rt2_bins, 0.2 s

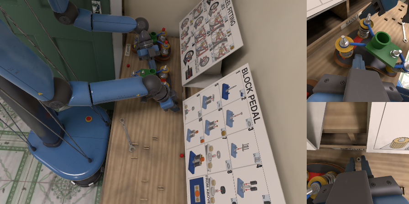R 601 -61 61, 56 12 -82, 21 -98 0, 22. L 500 118 66, 37 -64 -68, -87 -50 -1, 0. Base. Camera 432 -544 865, 7 52 -85, 99 3 11

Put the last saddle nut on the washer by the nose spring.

0 135 130 114 128 128 127 196 128 128 128 128 128 128 254 128 128 128
